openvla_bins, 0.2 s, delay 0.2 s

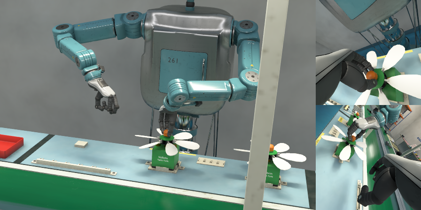R -198 33 1830, -5 95 31, 75 24 -62, 22, tips 16 21 107, 17 73 107, 7 43 74. L 36 103 1829, -5 95 31, 39 30 -87, 20, tips 16 -30 124, 24 -65 125, 6 -64 125. Base. Camera 810, 5 -95 -31

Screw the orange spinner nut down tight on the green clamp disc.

128 128 128 128 128 128 59 128 128 128 128 128 128 128 128 128 128 128 128 128 132 129 15 128 129 128 128 128 128 128 128 128 128 128 128
